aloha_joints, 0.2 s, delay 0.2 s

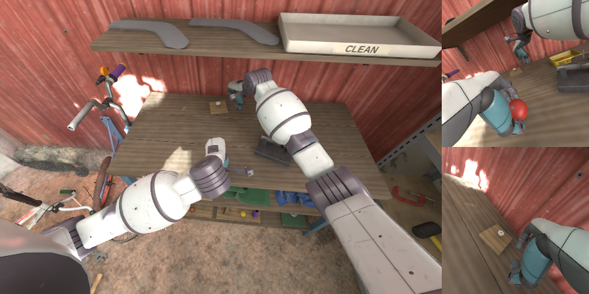R joints 74 2 -47 64 33 -57 0, 897 166 856, 13 4 -99, 76 64 13, 15, tips 24 33 133, 26 83 135, 9 54 93. L joints 32 33 -42 134 -16 -95 75, 560 132 858, 29 -5 -95, -86 -45 -24, 50, tips 22 -22 153, 34 -92 155, 9 -93 154. Torso joints 482. Base. Camera 186 22 1438, 59 18 -79, 29 -96 0
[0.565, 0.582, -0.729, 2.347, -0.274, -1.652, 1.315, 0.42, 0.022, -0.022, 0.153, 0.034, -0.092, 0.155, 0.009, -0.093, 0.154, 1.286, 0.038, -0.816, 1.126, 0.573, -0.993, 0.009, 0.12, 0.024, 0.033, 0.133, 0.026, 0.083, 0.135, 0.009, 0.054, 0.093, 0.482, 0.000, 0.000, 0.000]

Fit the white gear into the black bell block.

[0.564, 0.583, -0.728, 2.347, -0.272, -1.650, 1.316, 0.30, 0.025, -0.048, 0.148, 0.033, -0.080, 0.153, 0.009, -0.080, 0.151, 1.449, -0.094, -0.999, 0.863, 0.661, -0.985, 0.199, 0.13, 0.024, 0.034, 0.133, 0.025, 0.083, 0.135, 0.009, 0.054, 0.092, 0.482, 0.000, 0.000, 0.000]
